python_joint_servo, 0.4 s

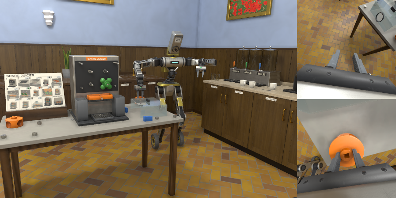R joints 79 68 -101 65 95 -69 -8, 444 -533 83, 0 -1 -100, 7 -100 1, 37. L joints 90 58 -84 122 72 -61 34, 479 141 286, 53 -36 -77, -56 -83 0, 40. Torso joints 406. Base. Camera 2673 -1188 565, -93 31 -21, 31 95 2
right.servo_j([1.387, 1.194, -1.768, 1.132, 1.662, -1.204, -0.145])
right.gripper.move(0.037)
left.servo_j([1.565, 1.017, -1.464, 2.128, 1.251, -1.062, 0.594])
left.gripper.move(0.040)
torso.move(0.406)
base.move(0.000, 0.000, 0.000)

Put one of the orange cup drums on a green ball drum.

right.servo_j([1.473, 1.207, -1.690, 1.243, 1.669, -1.320, -0.261])
right.gripper.move(0.000)
left.servo_j([1.564, 1.018, -1.464, 2.128, 1.250, -1.061, 0.594])
